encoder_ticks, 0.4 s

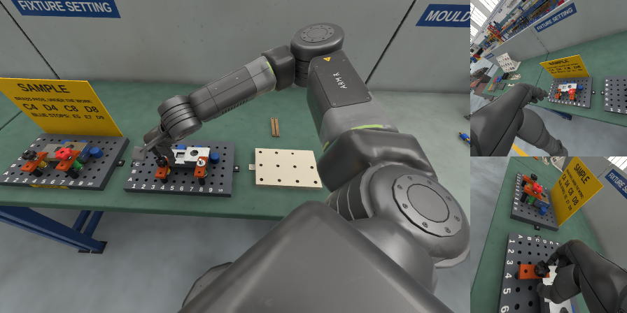R joints 98 41 -109 119 52 -59 72, 454 -98 98, 0 1 -100, 95 32 0, 24, tips 15 21 125, 15 75 126, 7 44 74, -10 40 66, -21 39 59. L joints 120 42 -73 104 88 -103 61, 428 164 430, 0 0 -100, -100 0 0, 96, tips 15 12 123, 21 -106 124, 4 -106 125, -13 -107 122, -28 -104 102. Torso joints 341. Base. Head -38 51. Camera 57 -48 546, 48 -39 -79, -62 -79 1
3166,2520,812,3397,2639,1380,2871,24,15,21,125,15,75,126,7,44,74,-10,40,66,-21,39,59,3418,2524,1216,3226,3044,876,2738,96,15,12,123,21,-106,124,4,-106,125,-13,-107,122,-28,-104,102,341,0,0,2048,1614,2631

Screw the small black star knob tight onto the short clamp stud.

3161,2495,819,3383,2641,1371,2879,22,15,21,124,15,73,126,7,44,74,-10,40,65,-21,39,59,3419,2523,1216,3226,3044,875,2739,96,15,12,123,21,-106,124,4,-106,125,-13,-107,122,-28,-104,102,341,0,0,2048,1613,2631
